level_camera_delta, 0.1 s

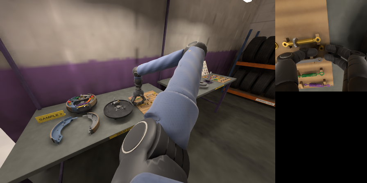R 8 566 807, 0 100 0, -95 0 -32, 20, tips 0 -22 158, 15 20 160, -15 20 160. Base. Head -76 27. Camera 576, 0 46 89, 100 0 0

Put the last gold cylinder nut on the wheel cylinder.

R500508500500500500501t500499500i500500500m500500500 B500500500
